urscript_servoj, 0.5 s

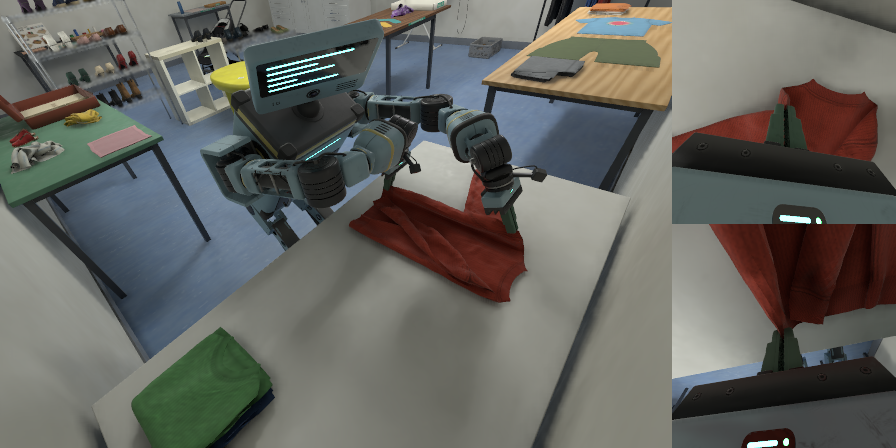R joints 138 -2 -92 93 -66 87 -86, 373 97 55, -21 -1 -98, 0 -100 1, 4. L joints 131 12 -89 55 -106 75 -135, 756 102 75, 46 0 -89, 0 -100 0, 3. Torso joints 265. Base. Camera 863 -585 669, -55 49 -67, 73 67 -12
servoj([2.4007, -0.0360, -1.6043, 1.6250, -1.1556, 1.5112, -1.4953]) # right
rq_move(246) # right
servoj([2.2903, 0.2060, -1.5614, 0.9616, -1.8440, 1.3046, -2.3516]) # left
rq_move(247) # left
set_torso([0.265])
set_base([0.000, 0.000, 0.0000])

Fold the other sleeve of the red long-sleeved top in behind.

servoj([2.3978, -0.0222, -1.5998, 1.6396, -1.1583, 1.5021, -1.4952]) # right
rq_move(244) # right
servoj([2.2911, 0.1967, -1.5615, 0.9547, -1.8449, 1.3049, -2.3490]) # left
rq_move(243) # left
